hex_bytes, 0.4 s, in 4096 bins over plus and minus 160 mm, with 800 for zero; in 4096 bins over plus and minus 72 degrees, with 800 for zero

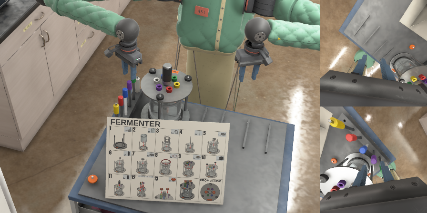R -99 1086 1354, 0 100 0, -68 0 73, 38. L 355 1015 1260, 0 100 0, -98 0 -22, 40. Base. Camera 1304, 2 68 73, 100 -2 0

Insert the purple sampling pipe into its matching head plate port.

81081081F800800800A768037FD801800800800A36800800800
